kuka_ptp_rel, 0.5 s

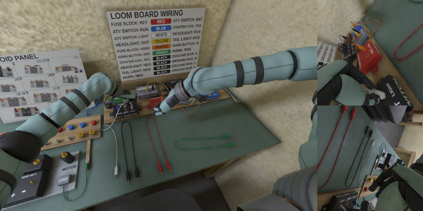R joints 95 78 -97 126 111 -25 -84, 444 -124 167, 71 27 -65, -54 80 -26, 12, tips 14 22 90, 14 57 91, 6 37 62. L joints 68 23 -52 67 97 -71 -17, 568 -23 64, 11 1 -99, -17 99 -1, 0, tips 10 -31 104, 14 -47 105, 6 -38 52. Torso joints 278. Base. Head -16 43. Camera 120 -25 544, 64 -20 -74, -27 -96 2

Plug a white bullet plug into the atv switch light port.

R: PTP_REL {A1 -0.08, A2 0.03, A3 0.05, A4 -0.03, A5 0.12, A6 -0.01, A7 -0.16}
R: GRIP(12.5)
L: PTP_REL {A1 0.08, A2 -0.12, A3 -0.01, A4 -0.21, A5 0.02, A6 0.00, A7 -0.07}
L: GRIP(15.0)
L: SET_thumb({thumb_x -3.1, thumb_y 38.2, thumb_z 15.1})
L: SET_index({index_x -7.1, index_y -38.7, index_z 16.6})
L: SET_middle({middle_x -0.3, middle_y 1.2, middle_z 7.9})
